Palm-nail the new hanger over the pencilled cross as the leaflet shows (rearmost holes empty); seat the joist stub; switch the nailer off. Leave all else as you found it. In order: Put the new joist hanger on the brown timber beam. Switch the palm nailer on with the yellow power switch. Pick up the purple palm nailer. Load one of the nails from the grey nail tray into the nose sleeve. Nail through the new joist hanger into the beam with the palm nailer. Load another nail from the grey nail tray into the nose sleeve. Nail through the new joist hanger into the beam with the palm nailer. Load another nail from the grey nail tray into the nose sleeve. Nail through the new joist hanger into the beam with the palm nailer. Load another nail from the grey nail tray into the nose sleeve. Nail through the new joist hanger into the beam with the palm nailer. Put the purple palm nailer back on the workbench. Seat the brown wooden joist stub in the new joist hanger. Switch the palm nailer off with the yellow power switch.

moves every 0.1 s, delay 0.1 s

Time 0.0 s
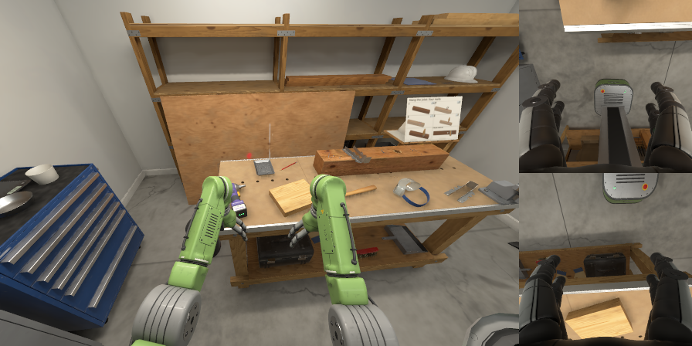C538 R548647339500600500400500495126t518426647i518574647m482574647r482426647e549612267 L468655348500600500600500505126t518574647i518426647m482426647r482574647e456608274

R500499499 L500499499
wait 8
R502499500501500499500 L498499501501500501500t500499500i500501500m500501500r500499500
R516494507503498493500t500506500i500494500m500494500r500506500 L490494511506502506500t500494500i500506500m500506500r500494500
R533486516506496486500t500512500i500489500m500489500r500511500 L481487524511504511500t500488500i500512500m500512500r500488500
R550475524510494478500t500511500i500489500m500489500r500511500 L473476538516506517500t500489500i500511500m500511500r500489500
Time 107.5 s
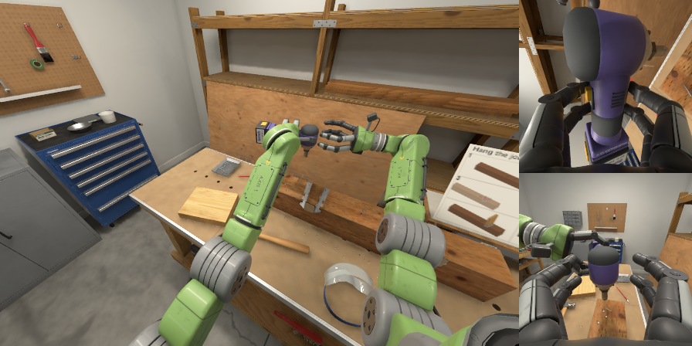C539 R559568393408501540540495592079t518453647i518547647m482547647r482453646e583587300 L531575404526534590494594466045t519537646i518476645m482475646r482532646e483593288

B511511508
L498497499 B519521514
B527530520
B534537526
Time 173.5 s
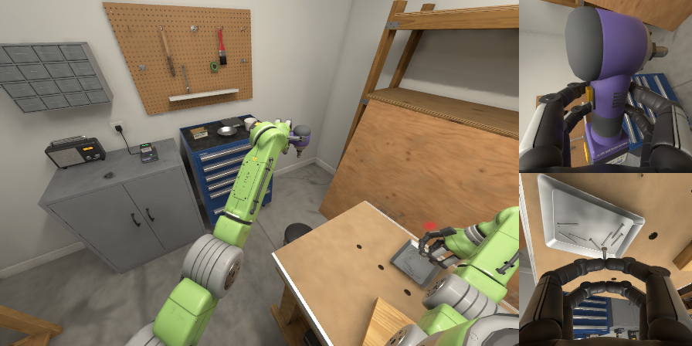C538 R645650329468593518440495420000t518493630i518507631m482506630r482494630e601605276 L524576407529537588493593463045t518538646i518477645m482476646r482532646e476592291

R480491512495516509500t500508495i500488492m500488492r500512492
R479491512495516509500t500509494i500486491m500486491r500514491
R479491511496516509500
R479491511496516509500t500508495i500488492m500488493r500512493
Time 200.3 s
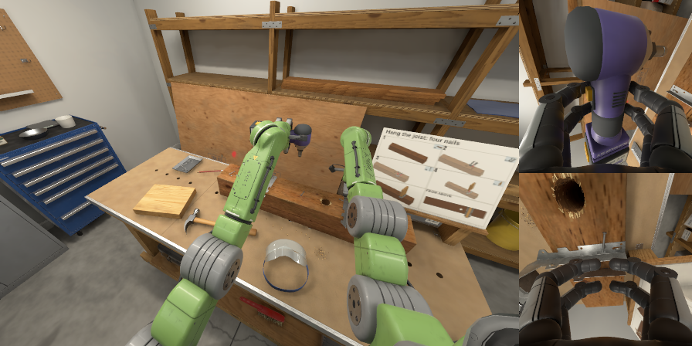C538 R597631378522597487551500586010t518487631i518513630m482513631r482487631e565581310 L525575406529537588493593463045t519537646i518477645m482476646r482532646e477590290

Li498533485m498535483r498455480
Li498533485m498535483r498455479
Li498533485m498535483r498455479
Li498533485m498535483r498455479
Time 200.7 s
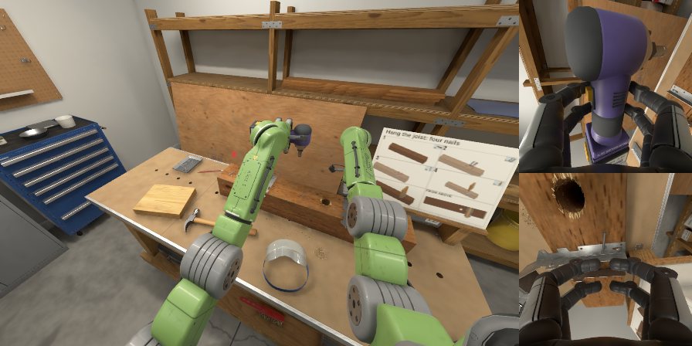C538 R597631378522597487551500586010t518487631i518513630m482513631r482487631e565581310 L525575406529537588493593463045t519537646i518477645m482476646r482532646e477590290

R497498497 Li498533485m498535483r498455480
Li498533485m498535483r498455480
Li498533485m498535483r498455479
Li498533485m498535483r498455479
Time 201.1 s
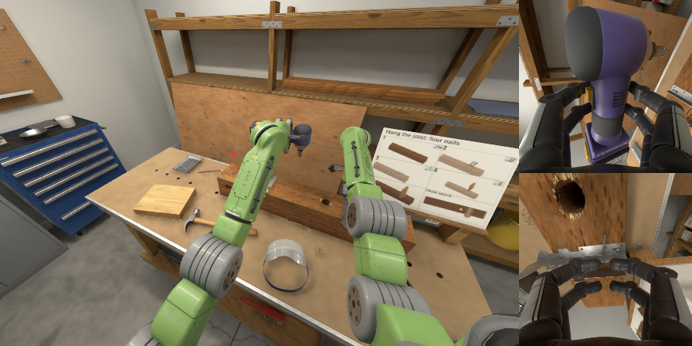C538 R596631378522597487551500586010t518487631i518513630m482513631r482487631e565581311 L525575406529537588493593463045t519537646i518477645m482476646r482532646e477590290

Li498533485m498535483r498455479
R499501497 Li498533485m498535483r498455479
R498509498500498500500 Li498533485m498535483r498455479
R497516498500497500500 Li498533485m498535483r498455479
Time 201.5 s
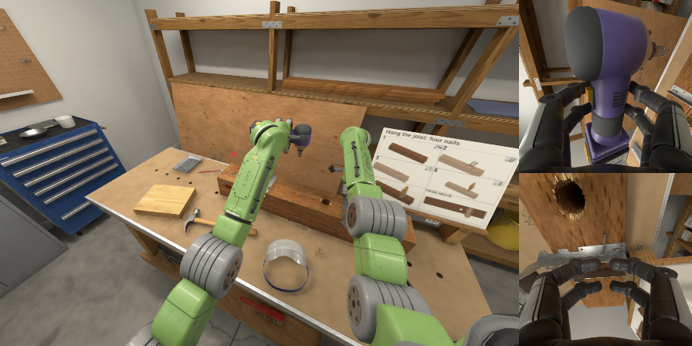C538 R596631378522597487551499586010t518487631i518513630m482513631r482487631e565581310 L525575406529537588493593463045t519537646i518477645m482476646r482532646e477590290

R497516498500497500500 Li498533485m498535483r498455479
R498512498 Li498533485m498535483r498455479
R498511497 Li498533485m498535483r498455479
R498509497 Li498533485m498535483r498455479
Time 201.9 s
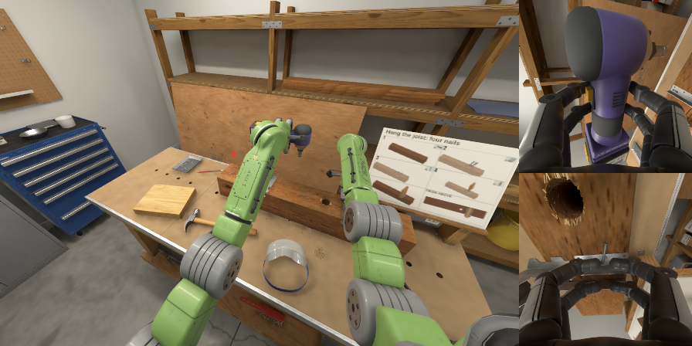C538 R596638379523597487548500588010t518487631i518513630m482513631r482487631e565586310 L525575406529537588493593463045t519537646i518477645m482476646r482532646e477590290

Li498533485m498535483r498455479
Li498533485m498535483r498455479
R499498497 Li498533485m498535483r498455479
Li498533485m498535483r498455479
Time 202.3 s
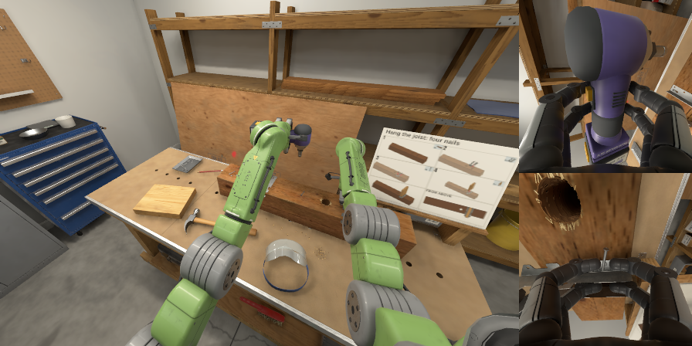C538 R596641379523597488548500588010t518487631i518513630m482513631r482487631e564587310 L525575406529537588493593463045t519537646i518477645m482476646r482532646e477590290

Li498533485m498535483r498455479
Li498533485m498535483r498455479
R499499497 Li498533485m498535483r498455479
R499500496 Li498533485m498535483r498455479
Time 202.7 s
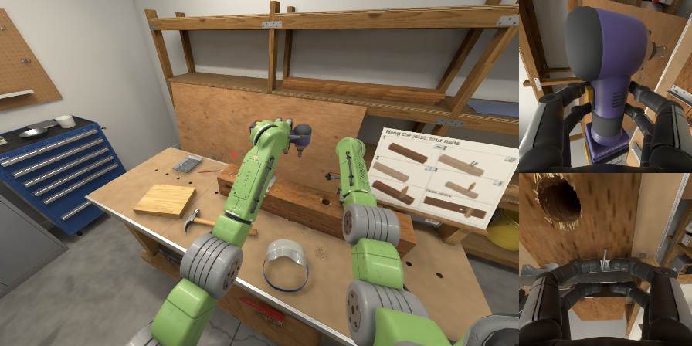C538 R596641379523597488548500588010t518487631i518513630m482513631r482487631e564587310 L525575406529537588493593463045t519537646i518477645m482476646r482532646e477590290

Rt500504500i500497501m500496500r500504500 Li498533485m498535483r498455479
Rt500505500i500496501m500495500r500505500 Li498533485m498535483r498455479
Rt500505500i500495500m500494500r500506500 Li498533485m498535483r498455479
Rt500504500i500495500m500494500r500506500 Li498533485m498535483r498455479
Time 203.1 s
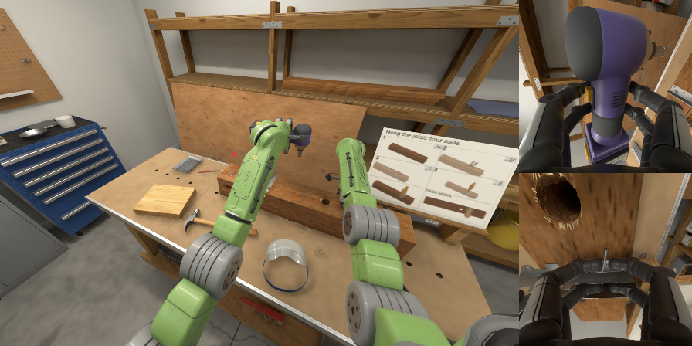C538 R596642378523597488548500588006t518489631i518512631m482511631r482489631e564588310 L525575406529537588493593463045t519537646i518477645m482476646r482532646e477590290

R499499497t500504500i500495500 Li498533485m498535483r498455479
R499500497t500500499i500498498m500498498r500502498 Li498533485m498535483r498455479
Rt500502498i500495496m500495496r500505496 Li498533485m498535483r498455479
Rt500502497 Li498533485m498535483r498455479
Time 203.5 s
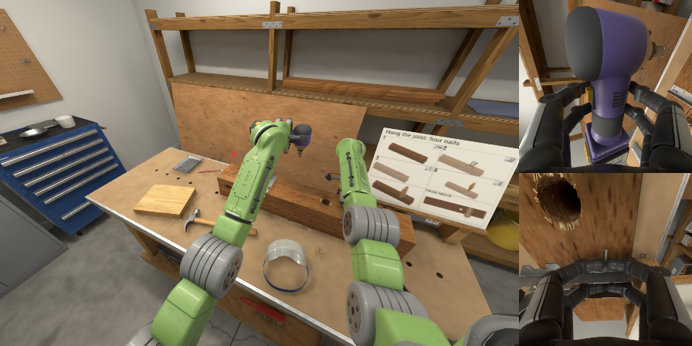C538 R596641379523597488548500588000t518493631i518508631m482507632r482493632e565588310 L525575406529537588493593463045t519537646i518477645m482476646r482532646e477590290

Rt500503498i500494497m500494497r500506497 Li498533485m498535483r498455479
Ri500495498 Li498533485m498535483r498455479
Li498533485m498535483r498455479
R498497497 Li498533485m498535483r498455479
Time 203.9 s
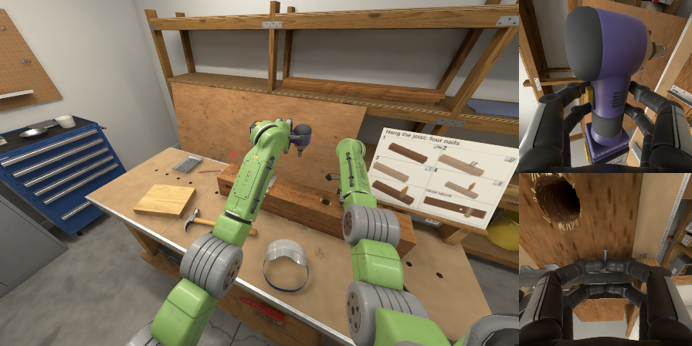C538 R596642379523597488548500588000t518493630i518507630m482506630r482494630e565588310 L525575406529537588493593463045t519537646i518477645m482476646r482532646e477590290

R498493497 Li498533485m498535483r498455479
R498488498e500498504 Li498533485m498535483r498455479e500496503
R498482498t500503499m500495498r500505498e500495504 Li498533485m498535483r498455479
R498477497t500501499i500497499m500497498r500503498e501490505 Li498533485m498535483r498455479
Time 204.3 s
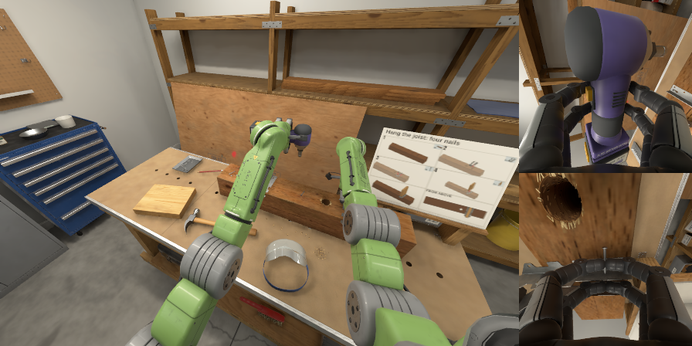C538 R596639379523597488548500588000t518493630i518507630m482506630r482494630e564587310 L525575406529537588493593463045t519537646i518477645m482476646r482532646e477589289

R499470497e501486505 Li498533485m498535483r499455479
R499472496e501488506 Li498533485m498535483r499455479
R499482496t500502499e501493505 Li498533485m498535483r499455479
Li498533485m498535483r499455479
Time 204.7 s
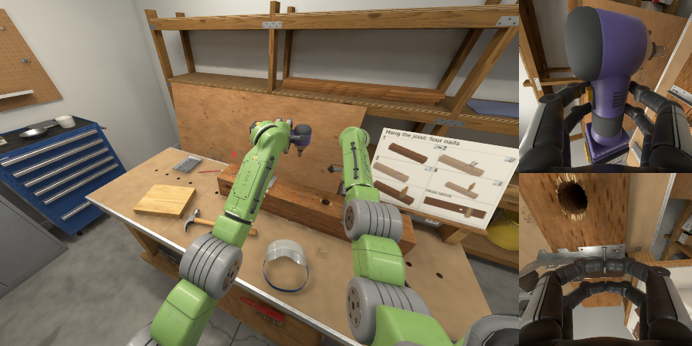C538 R596630379523597488548500588000t518493630i518507630m482506630r482494630e565584311 L525575406529537588493593463045t519537646i518477645m482476646r482532646e477590289

Li498533485m498535483r499455479
Li498533485m499535483r499455479
R498498497 Li499533485m499535483r499455479
Li499533485m499535483r499455479
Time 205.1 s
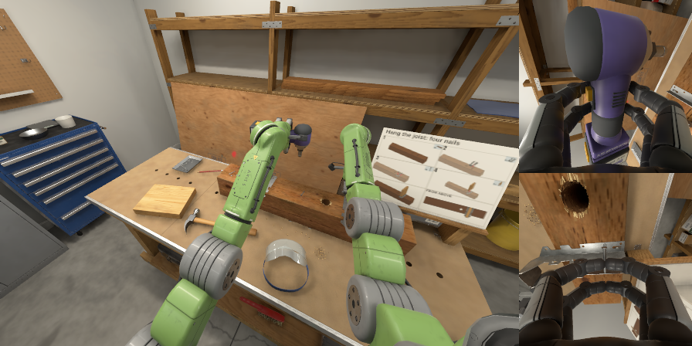C538 R596628378523597488548500588000t518493630i518507631m482506630r482494630e565583311 L525575406529537588493593463045t519537646i518477645m482476646r482532646e477589289

R496497498502500503500i500497498m500496498r500504498 Li499533485m499535483r499455479
R493496499504500507500 Li499533485m499535483r499455479
R489494500506500511500 Li499533485m499535483r499455479
R486494501508500514500 Li499533485m499535483r499455479
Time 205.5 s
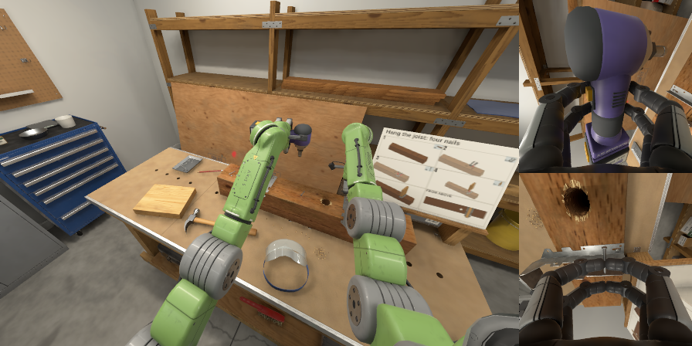C538 R595628379520597489548500588000t518493630i518507631m482506630r482494630e566582311 L525575406529537588493593463045t519537646i518477645m482476646r482532646e477589289

R485493502509500516500 Li499533485m499535483r499455479
R485493502509499517500t500503498i500496497m500495497r500505497 Li499533485m499535483r499455479
R485493502509499517500i500495497m500494497r500506497e511503495 Li499533485m499535483r499455479e500496503
R485493502509500517500t500504498i500494497e511508496 Li499533485m499535483r499455479e500495502
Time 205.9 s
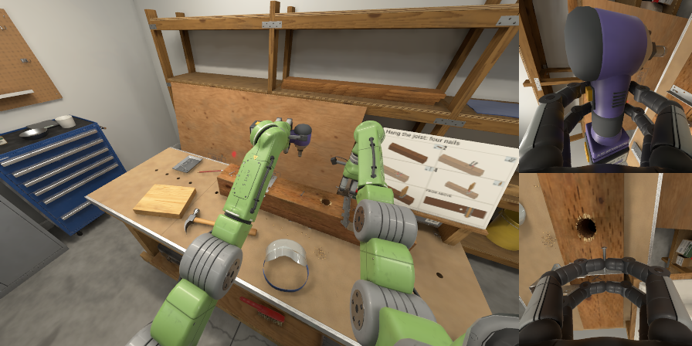C538 R588626381497600502547500588000t518493630i518507630m482506630r482494630e569581307 L525575406529537588493593463045t519537646i518477645m482476646r482532646e477589289

R485493502509500517500i500494496m500493496r500507496 Li499533485m499535483r499455479
R485493502509499517500t500505497i500493495m500492495r500508495 Li499533485m499535483r499455479
R485494502509499517500 Li499533485m499535483r499455479
R485494502510500518500e506502498 Li499533485m499535483r499455479e501503504
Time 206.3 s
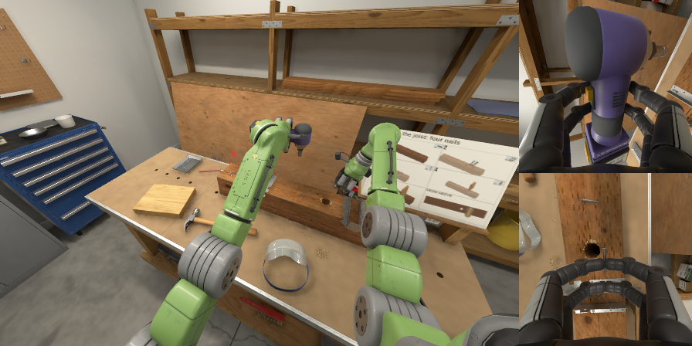C538 R582623384473595514547500588000t518493630i518506630m482506630r482494630e572584304 L525574406529537588493593463045t519537646i518477645m482476646r482532646e476588289

R485494502510500518500 Li499533485m499535483r499455479
R485494502510500517500 Li499533485m499535483r499455479
R485494503509500516500 Li499533485m499535483r499455479
R484494503509499517500 Li499533485m499535483r499455479
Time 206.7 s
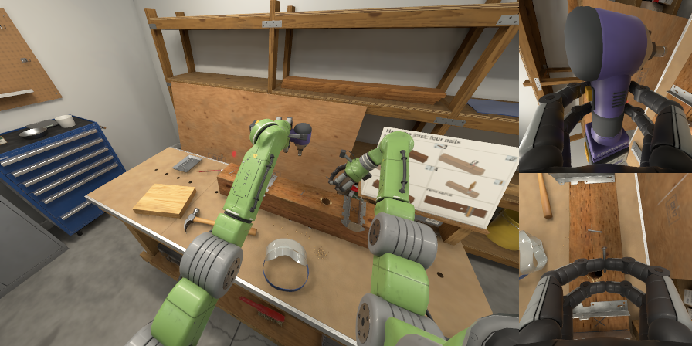C538 R575620386450582527547499588000t518493630i518506630m482506630r482494630e575586300 L525574406529537588493593463045t519537646i518477645m482476646r482532646e477589290

R484494502510499517500t500503498i500494497m500493496r500507496 Li499533485m499535483r499455479
R484494502510500517500t500504498i500493496m500492496r500508496 Li499533485m499535483r499455479
R484495503509500517500 Li499533485m499535483r499455479
R484495503509500517500
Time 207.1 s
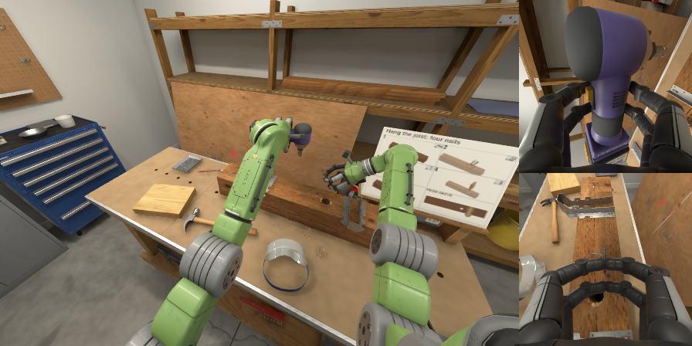C538 R569618389434567535546499589000t518494630i518506630m482506630r482494630e577591297 L525574406529537588493593463045t519537646i518477645m482476646r482532646e477589290

R485495503510500516500m500492495r500508495
R484495502510500516500
R484495502510499517500
R483495503510499517500
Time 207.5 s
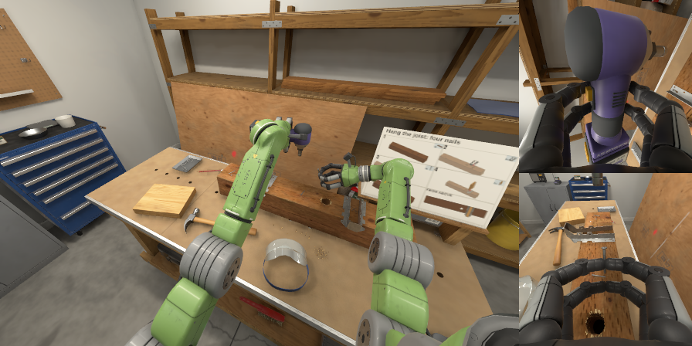C538 R562616392420541543546498589000t518494630i518506630m482506630r482494630e577598295 L525574406529537588493593463045t519537646i518477645m482476646r482532646e477589290

R483495503510500517500
R483495503509500517500
R478495506508500515500
R469495511508500512500
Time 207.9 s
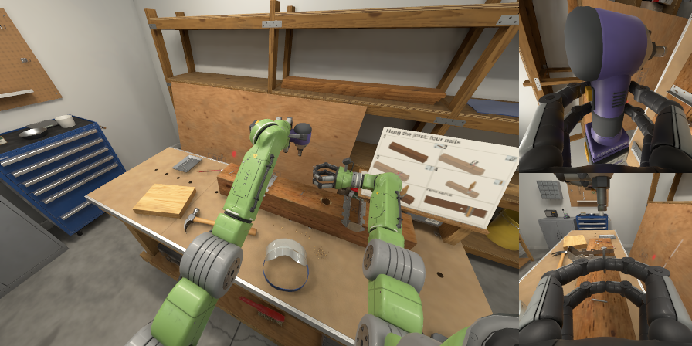C538 R555613394412514546546497589000t518494630i518506630m482506630r482494630e575604295 L525574406529537588493593463045t519537646i518477645m482476646r482532646e477589290

R468496512505500508500
R475497509502501504500
R485497504501501501500
Rt500502499i500496498m500495497r500505497
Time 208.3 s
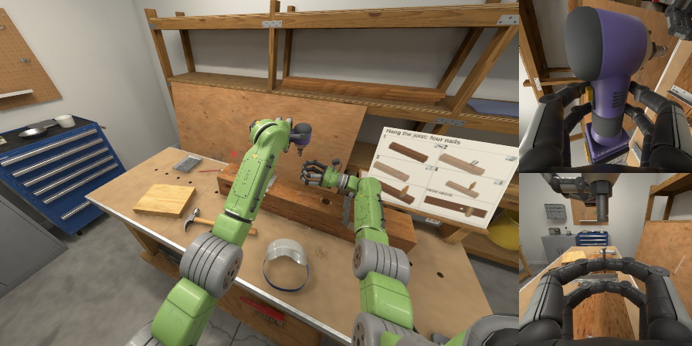C538 R544612400411500547547497588000t518494630i518506630m482506630r482494630e571607297 L525574406529537588493593463045t519537646i518477645m482476646r482532646e477589290

Rt500501499i500498499m500497498r500504498
hold
Rm500496498
R498498498
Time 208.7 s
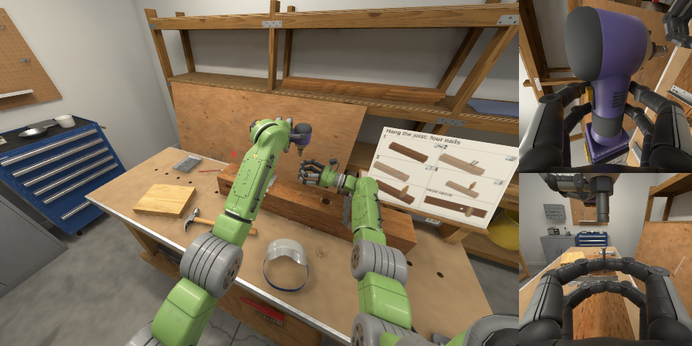C538 R543612400412499547547497588000t518494630i518506630m482506630r482494630e570607298 L525574406529537588493593463045t519537646i518477645m482476646r482532646e477589290

B499498498
B494490491
B487478479
B480466468
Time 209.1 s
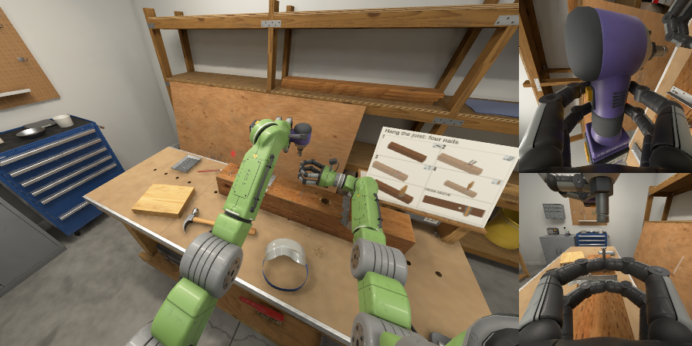C538 R543612400412500547547497588000t518493630i518506630m482506630r482494630e572607297 L525574406529537588493593463045t519537646i518477645m482476646r482532646e479589289

B475458461
B474457460
B477462464
B484472474
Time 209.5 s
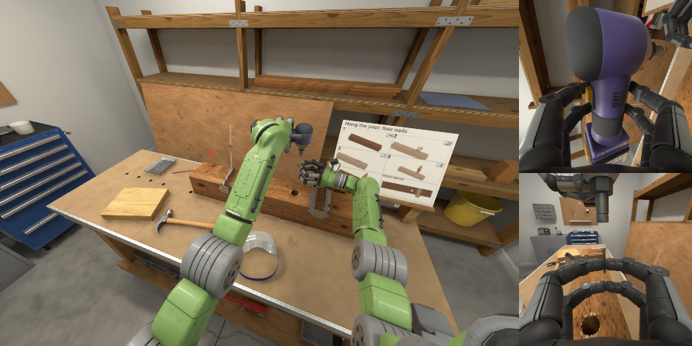C538 R543612400412499547547497588000t518493630i518506630m482506630r482494630e570607297 L525574406529537588492593464045t519537646i518477645m482476646r482532646e476589289

B492486487
L481498503
hold
hold
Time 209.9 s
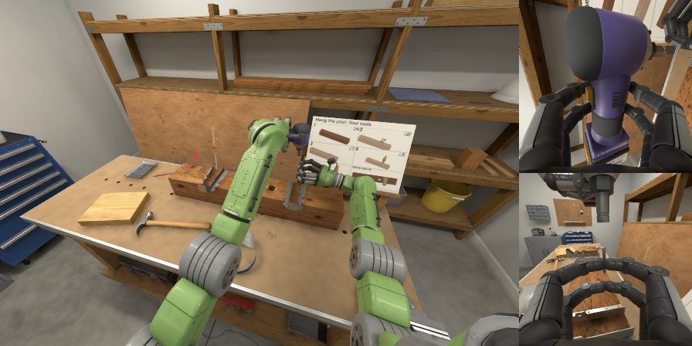C538 R540612401412499547547497588000t518493630i518506630m482506630r482494630e566607299 L522574407529537588492593464045t519537646i518477645m482476646r482532646e473589291

hold
hold
hold
hold
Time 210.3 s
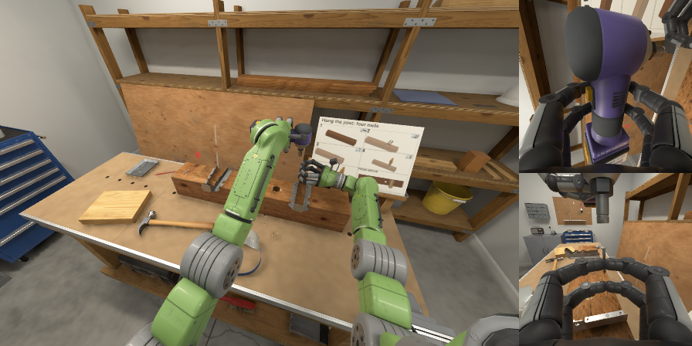C538 R543612400412500547547497588000t518493630i518506630m482506630r482494630e571607297 L525574406529537588493593463045t519537646i518477645m482476646r482532646e478589289

hold
hold
hold
R497497498i500499499m500496498r500503498e501491505 L500496496
